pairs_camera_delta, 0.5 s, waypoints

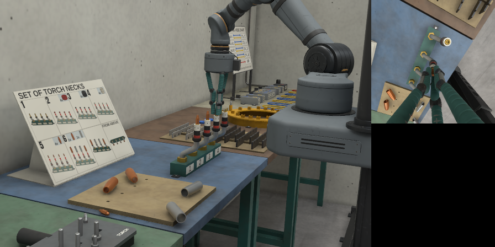R 107 -43 1685, -4 98 21, 72 -12 68, 9. Base. Camera 475, 3 -98 -21

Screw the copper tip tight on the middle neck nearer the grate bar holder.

position x=+0 y=+0 z=+0 grip=+15 | base forward=+0 left=+0 turn_left=+0.0
